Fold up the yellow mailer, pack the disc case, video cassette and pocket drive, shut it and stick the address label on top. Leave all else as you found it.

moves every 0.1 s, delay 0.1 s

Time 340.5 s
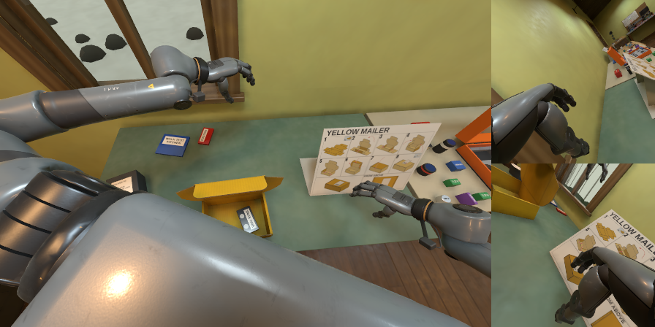C560 R608646292492599512439485578082t517498624i528596624m506596624r483596621e623547202 L494586371539588526426547451070t516497624i527410625m506410625r484410621e385550294 E521560

hold
hold
L491515504500505503500t500503500i500496500m500496500r500496500
L481530508501509507500t500505500i501494500m500494500r499494500
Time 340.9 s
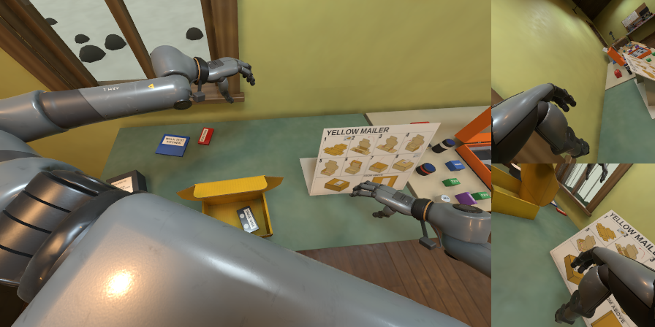C560 R609646292492599512439485578082t517498624i528596624m506596624r483596621e624547202 L494586371539589526425547452071t517497624i527410625m506410625r484410621e385550294 E521560

L475532512502509508500e503478504
Re500501500 L476530511501509507500e501508502
L478530509501510507500e499526501
L474535510502511508500e502534502
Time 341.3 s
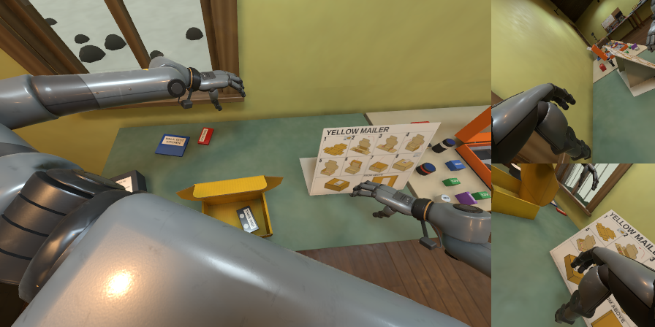C560 R609646292492599512439485578082t517498624i528596624m506596624r483596621e623547202 L483600376532592523415539464081t516502624i528404625m506404625r483404621e386543296 E521560

L470541512502512510500
L469544513502513511500
L469544514502514511500
L469544514502513511500
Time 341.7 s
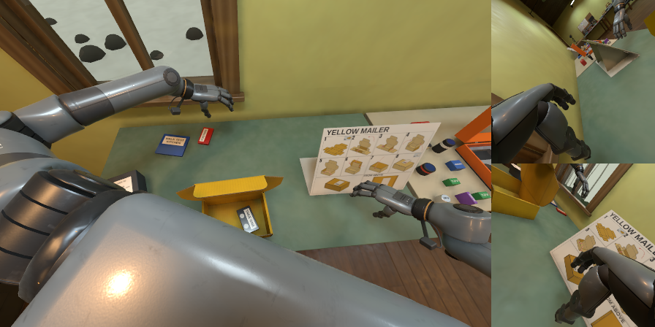C560 R609646292492599512439485578082t517498624i528596624m506596624r483596621e624547202 L470619381522595520405526482081t516502624i528404625m506404625r483404621e388559297 E521560

L469543514502513510500
L469544513502513510500
L469544513503513511500
L471543513502512510500e520514515
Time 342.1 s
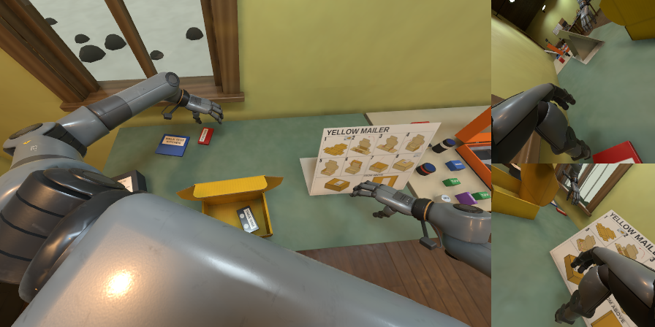C560 R609646292492599512439485578082t517498624i528596624m506596624r483596621e624547202 L456639387512597519401511503081t516502624i528404625m506404625r483404621e394570302 E521560

L475541511502510509500
L485535507502506506500
L493529503501503503500
L497517501
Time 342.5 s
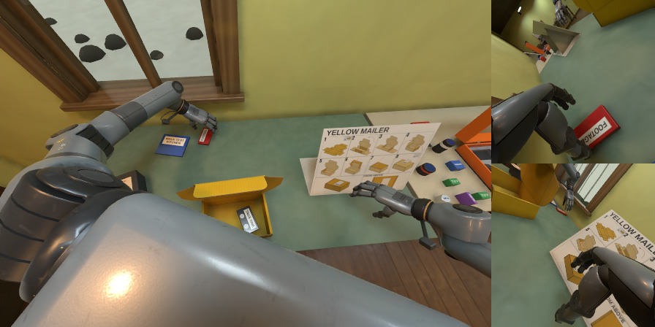C560 R609646292492599512439486578082t517498624i528596624m506596624r483596621e624547202 L446656391504598521401501516081t516502624i528404625m506404625r483404621e403577307 E521560

L499506500
hold
hold
L499506500500498500500
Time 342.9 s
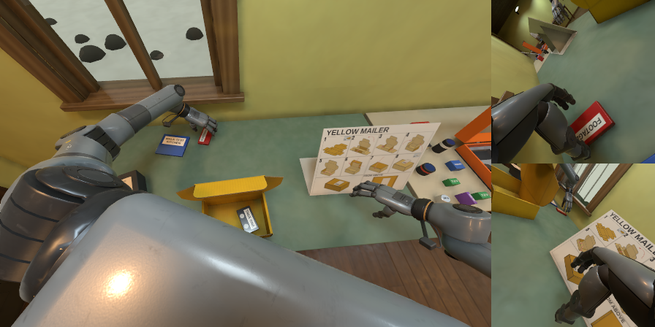C560 R609646292492599512439485578082t517498624i528596624m506596624r483596621e624547202 L446659391504598521401500517081t516502624i528404625m506404625r483404621e406579308 E521560

L497512501500497500500
L498513501
L499510501
L500506500
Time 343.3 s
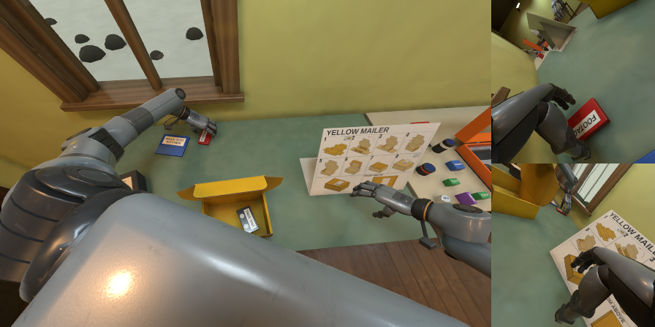C560 R609646292492599512439485578082t517498624i528596624m506596624r483596621e624547202 L445664391503598521401500514081t516502624i528404625m506404625r483404621e407581308 E521560

hold
hold
L500500499
L500502500
L500504500
